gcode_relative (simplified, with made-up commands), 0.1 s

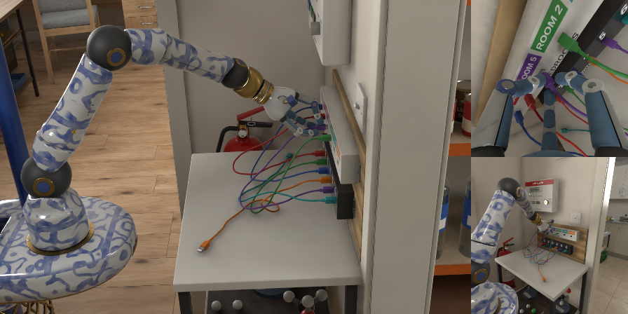R 695 201 1072, 79 1 -61, -61 -1 -79, 19, tips 0 -14 146, 16 9 146, -17 10 146. Base. Camera 553 -1216 1763, -4 88 -48, 100 1 -6

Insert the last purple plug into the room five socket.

G91 G1 X0.0 Y0.0 Z0.0 A0.0 B-0.2 C-0.1 S27.3
